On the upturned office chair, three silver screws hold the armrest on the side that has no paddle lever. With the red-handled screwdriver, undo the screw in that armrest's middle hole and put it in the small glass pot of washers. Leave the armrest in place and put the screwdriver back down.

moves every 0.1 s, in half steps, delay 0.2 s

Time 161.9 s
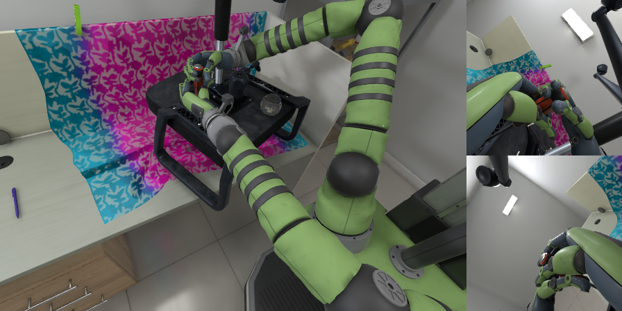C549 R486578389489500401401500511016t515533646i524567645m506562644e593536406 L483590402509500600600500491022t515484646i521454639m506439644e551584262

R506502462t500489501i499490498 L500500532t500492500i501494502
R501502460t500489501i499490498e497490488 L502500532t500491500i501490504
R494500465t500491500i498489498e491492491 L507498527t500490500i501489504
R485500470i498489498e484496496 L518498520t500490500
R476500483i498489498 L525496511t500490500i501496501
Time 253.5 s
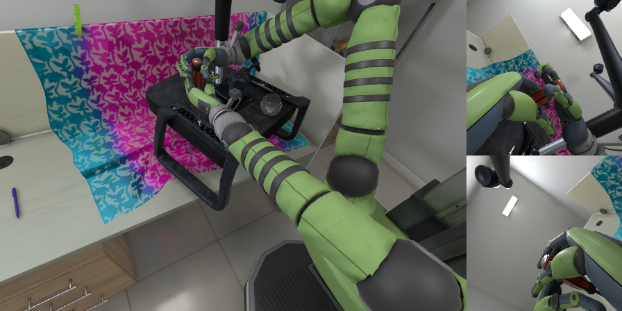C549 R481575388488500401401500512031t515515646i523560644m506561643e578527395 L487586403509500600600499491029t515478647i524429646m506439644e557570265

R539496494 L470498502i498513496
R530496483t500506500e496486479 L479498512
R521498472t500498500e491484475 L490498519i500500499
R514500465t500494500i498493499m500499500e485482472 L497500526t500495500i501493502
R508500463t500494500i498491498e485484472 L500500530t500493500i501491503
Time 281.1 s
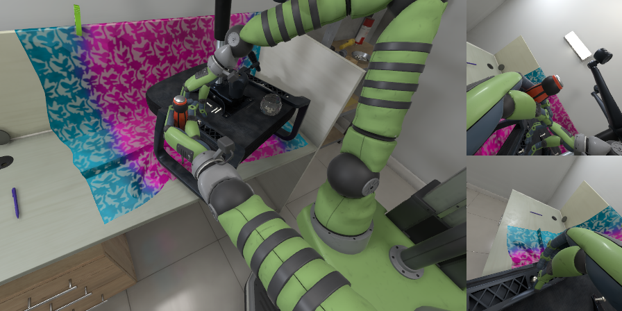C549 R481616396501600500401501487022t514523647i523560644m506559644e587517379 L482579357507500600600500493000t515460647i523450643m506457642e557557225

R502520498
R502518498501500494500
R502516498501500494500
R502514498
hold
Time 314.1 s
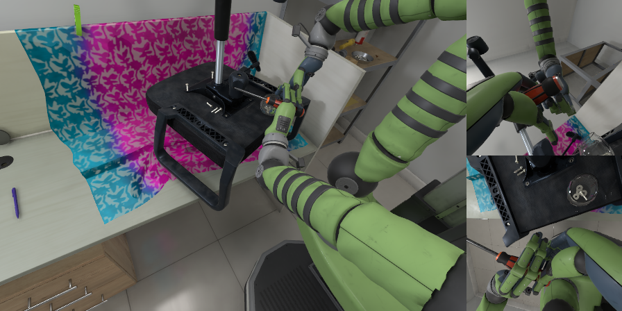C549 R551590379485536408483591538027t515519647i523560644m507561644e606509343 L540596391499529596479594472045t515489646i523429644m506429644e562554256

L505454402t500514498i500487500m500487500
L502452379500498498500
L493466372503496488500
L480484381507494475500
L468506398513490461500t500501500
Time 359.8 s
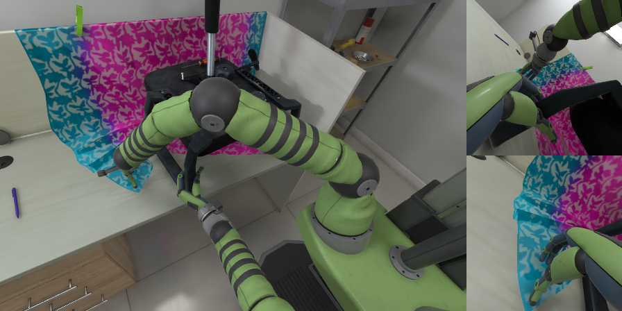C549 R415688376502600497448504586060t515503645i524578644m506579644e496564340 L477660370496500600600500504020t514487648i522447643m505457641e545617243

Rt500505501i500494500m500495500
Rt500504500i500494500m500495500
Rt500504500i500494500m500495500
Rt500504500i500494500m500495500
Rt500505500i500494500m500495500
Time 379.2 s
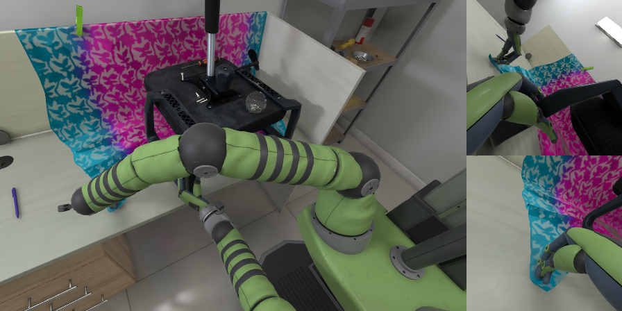C549 R406691347500600498475502597000t515547644i523543641m505535635e491578323 L478660369495501600600499505022t515487647i523445644m506455643e545617242

R506534487m501514508
R506536483
R505536478
R503536470
R504536464
R503536456
R504536452t509450496m501513508 L496498504
R504536448
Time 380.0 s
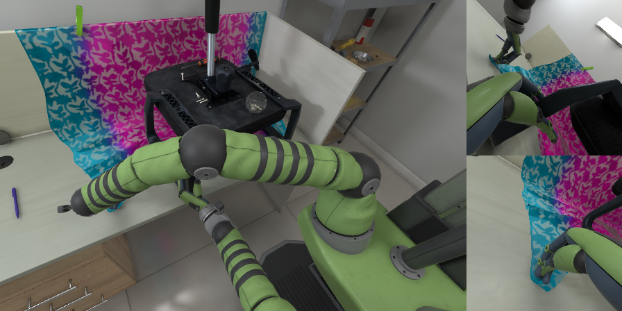C549 R406691346500600499476501597000t515548644i523543641m505536635e491579322 L478660369495500600600499505022t515487647i523445644m506455643e545617242

R503536444t509449496
R503536440i501507503
R501536442t509448496i501508503
R502536446i500508503
Ri500509503
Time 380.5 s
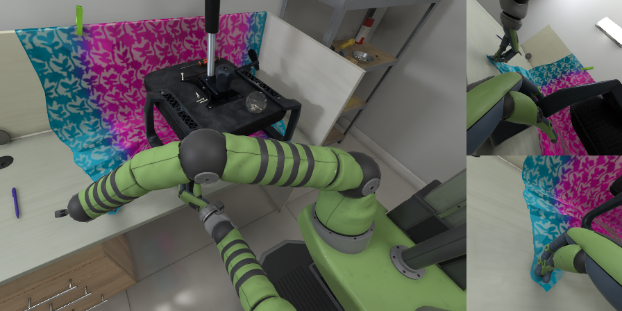C549 R406691343500600500476500597000t515550644i523545642m505537635e491579320 L478660369495501600600499505022t515487647i523445644m506455643e545617242

R503536458i500510503
Ri500511503
Rt509447496i500511503
Rt509447496i500507503
Rt509447496i500508503 L496498504
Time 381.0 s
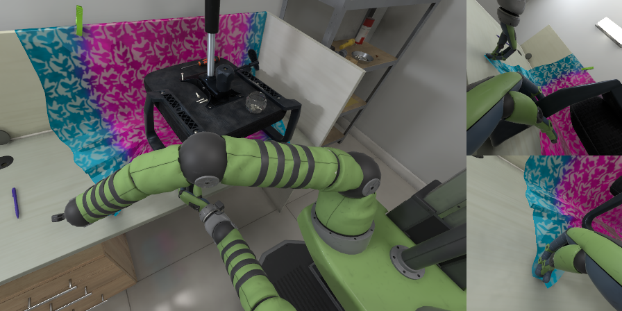C549 R406691340500600500476500597000t515550644i523547642m505538635e491580319 L478660369495501600600499505022t515487647i523445644m506455643e545617242

Rt509447496
Rt509447496i500510503
Rt509447496
Ri500511503
hold
Rt509447496i500512504
Rt509447496i500512504 Lt502473500i497518493
Ri500507503
hold
Ri500508503
hold
Ri501510503
hold
Ri500511503
hold
R508534483i500512504
R509532493
R511522505i500513504
R512512516t509450496i501511504m501510508
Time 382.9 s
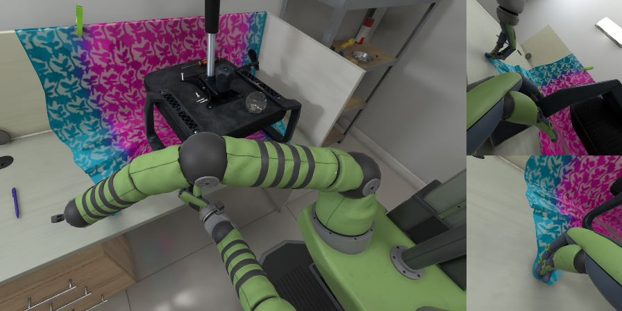C549 R406691340500600499476501597000t515550644i523547643m505537635e491579319 L478660369495500600600499505021t515486648i523445643m506455643e545617242

R514496522t509445495i500517504m501515508
R511480523t509440493i501518502m501522508
R511468527496496500500t510435492i501519501m501529509 L496498502
R512460538498494500500t511434491i501520502m501534509
R516462552498492500500t501458498i500524502m501529509 L500496502
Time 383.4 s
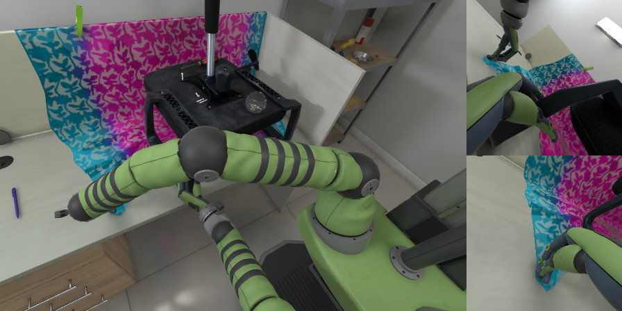C549 R407691342501600497475503597000t515548644i523547642m505536634e492577321 L478660369495501600600499505021t516486648i523445643m506455643e545617242

R518472556498490500500t491492498i499518500m500519501
R519480561498488500500i499514499m500516500
R518482556498486500500t496498500i500508500 L498498502
R520484557498486500500t498498500i500503500
R517484558496486500500
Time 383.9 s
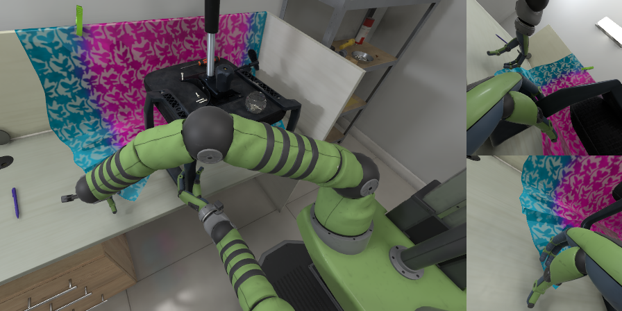C549 R409685353501600496469504595067t516500645i523582643m506581644e494568327 L478660369495501600600499505021t515486648i523445643m506455643e545616242

R519488561496486500500
R517490560498486500500
R513498560498486500500
R511506560500488500500
R507512559500488500500
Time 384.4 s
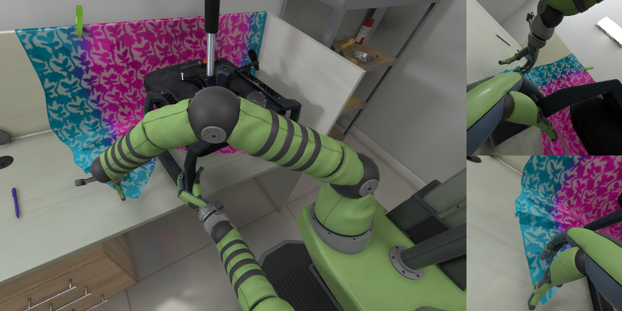C549 R412682363502600494461506592071t515498645i523583644m506583644e496564334 L478660369495500600600499505021t515486648i523445643m506455643e545617242

R507516559500488500500
R506516555500490500500
R506516551500490500500 L500498502
R505514545500492502500
R506512539500492502500
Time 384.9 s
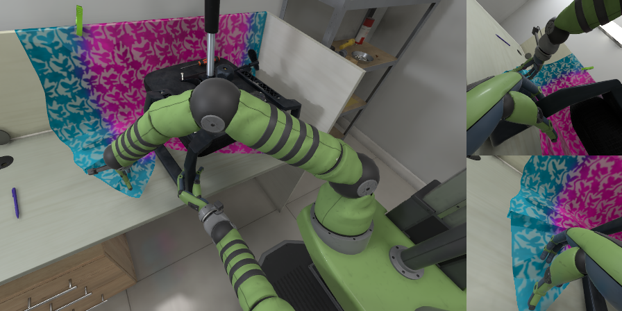C549 R413685375503600494454507588071t515498645i523583644m506583644e496564341 L478660369495501600600499505021t515486648i523445643m506455643e545616242

R505506527
hold
hold
hold
R502498500
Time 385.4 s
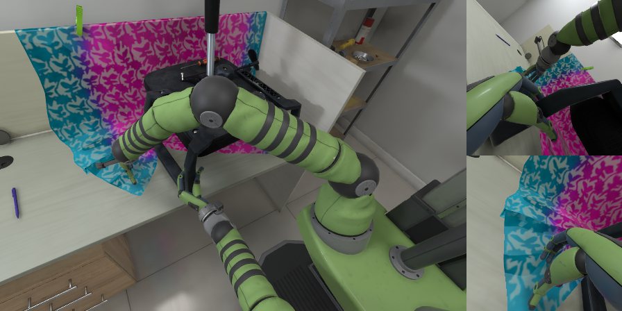C549 R414687381503600494450507586071t515498645i523583644m506583644e495565344 L478660369495501600600499505021t515486648i523445643m506455643e545616242

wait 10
Lt501473500i497517494
hold
hold
hold
R505494511502502496500t500496499i500504500m500504500 Lt500475498m500503498
R508492521507502495500
R510490533509504491500
R512490538511504491500
R513494542511504491500e496512516
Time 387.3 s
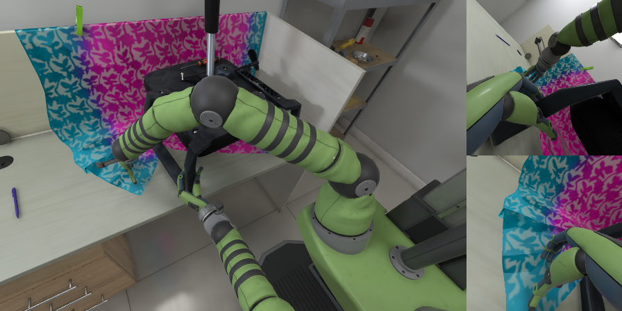C549 R414687383504600496451506587077t515495644i523587644m506587644e495566345 L478660369495501600600499505019t515485648i522445644m506455642e545616242

R515498542509504491500
R515504542509504491500
R515506540509504493500
R516510538507502493500
R514508534507502495500
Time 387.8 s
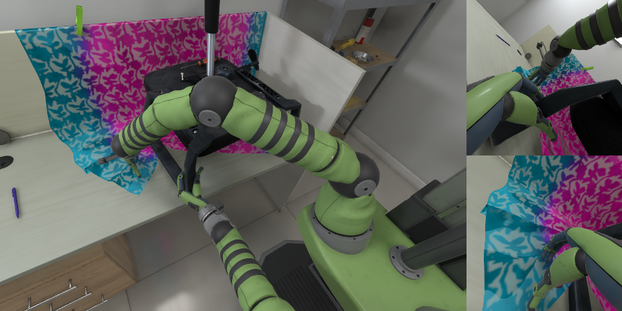C549 R416686390510600501453503588078t515494644i523587644m506587644e495567347 L478660369495501600600499505020t515485648i522445644m506455642e545616242

R509504525
Lt501474499m500502500
hold
hold
hold
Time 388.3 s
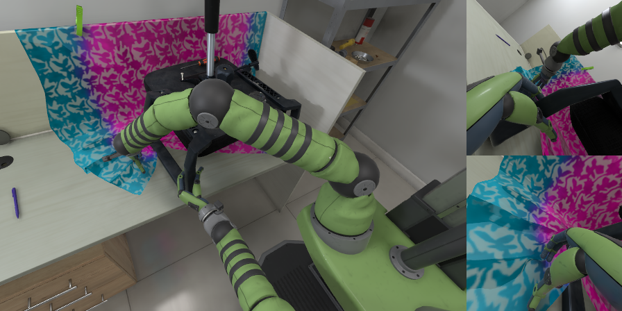C549 R418688397513599505454501589078t515494644i523587644m506587644e494570349 L478660369495501600600499505020t515485648i522445644m506455643e545616242

hold
R502500498
R502504498
R502508498
R502510500
R502510500
R502510500
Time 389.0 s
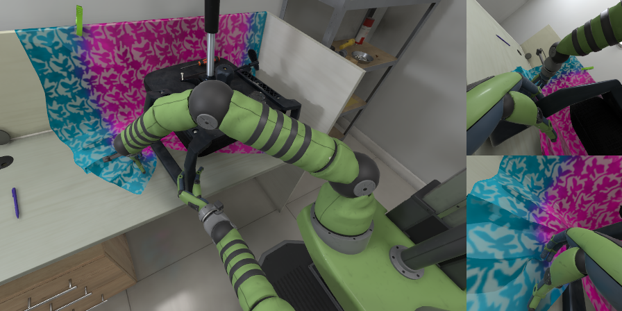C549 R418689397513599505454501589078t515494644i523587644m506587644e494570349 L478660369495501600600499505020t515485648i522445644m506454643e545616242

R502510498
R502510498
R504512498
R502498500500500500500 L502498500500500500500
Ri501501501
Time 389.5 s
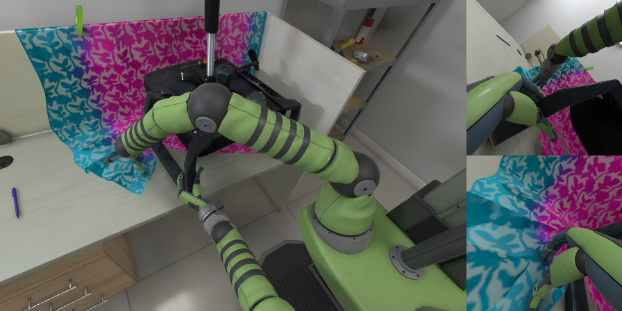C549 R418691397513599506454500589078t515494644i522586643m506587644e493572348 L478660369495501600600499505020t515485648i522445644m506454643e545616242

Ri501502501 Lt502474499m499504498
hold
R504498498
hold
Ri501502500
hold
R504502498
R502504498
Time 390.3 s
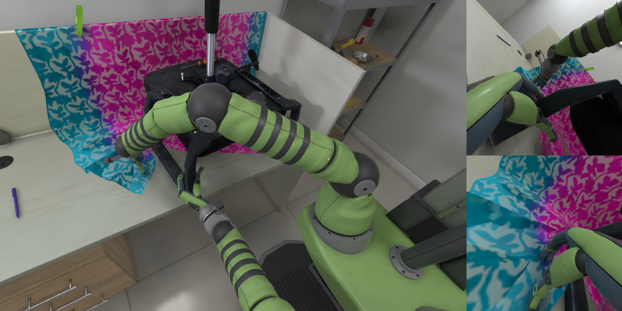C549 R418690397513599506454501589079t515494644i524587644m506587644e493572348 L478660369495501600600499505021t514485648i522445644m506455643e545616242

hold
R502506498
hold
Ri500502501
hold
Rt500504500i500496500m500496500
Rt500504501i500495500m500495500
Rt500505501m500495500
Rt500505501i500495500m500495500
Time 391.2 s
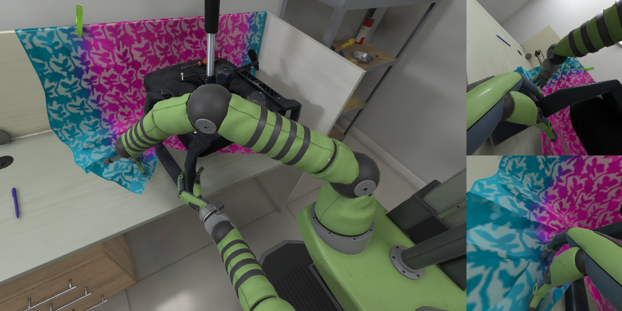C549 R418691397512599507455500589073t515497644i523586643m506584644e493572347 L478660369495501600600499505021t514485648i522445644m506455643e545616242

Rm500495500
R506506499t500505501i500495500m500495500
Rt500505501i501495501m500495500
Rt500505501m500495500
Ri500495500m500495500
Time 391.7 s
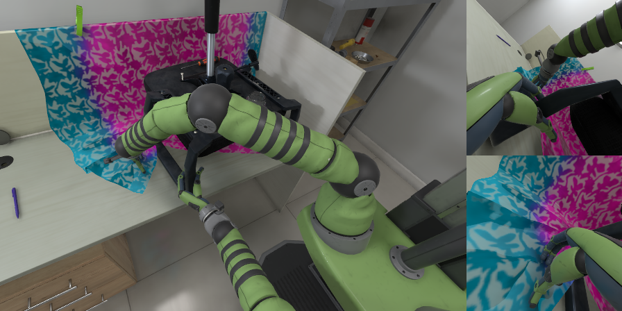C549 R418691397512599506454500589064t515501645i523582643m506577644e493572348 L478660369495501600600499505021t514485648i522445644m506455643e545616242

Rt500505501i500495500m500495500
Ri500495500m500495500
R504506496i500495500m500495500
Rt501505500i500495500m500495500
Rm500495500
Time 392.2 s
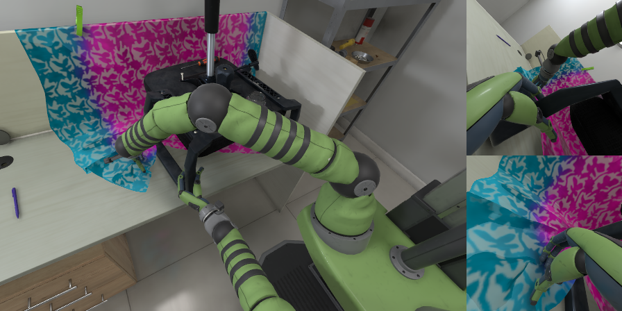C549 R418690397512599506455500589053t514505646i523578643m506568644e493572348 L478660369495501600600499505021t514485648i522445644m506455643e545616242

Rt501505500i500496500m500495500
Rt500505500i500496500m500495500
Rt500505500i500496500m500495500
R504504498t500505500i500496500m500495500
Rt501505500i500496500m500495500
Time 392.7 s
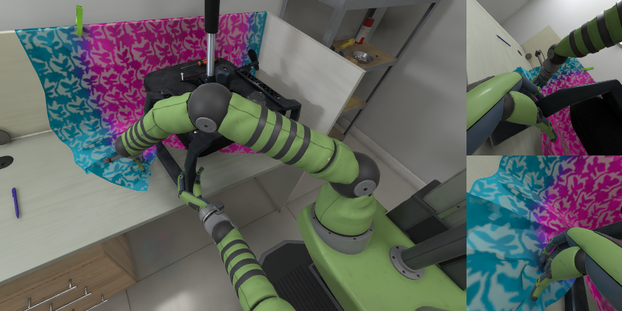C549 R418690397513599506454501589041t514511646i523573643m506560644e493572348 L478660369495501600600499505021t514485648i522445644m506455643e545616242

Rt501505500i500496500m500495500
Rt501505500i500496500m500495500
R504506500t501505500i500496500m500495500
R504506500500500500500t501505500i500496500m500495500
Rt501505500i500496500m500495500
